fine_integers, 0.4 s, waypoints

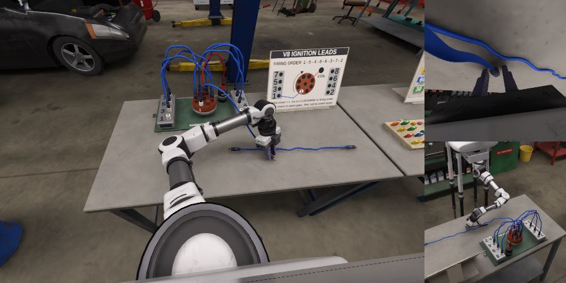R 601 -311 18, -35 -27 -90, 59 -81 1, 29. Base. Head -6 52. Camera 245 -8 608, 61 -6 -79, -11 -99 0
60095,-31061,1850,27798,9105,-6411,2939,0,0,0,-1053,9063

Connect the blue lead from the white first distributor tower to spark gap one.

60121,-31031,1721,27788,9118,-6404,39,-20,7,1,-1052,9058
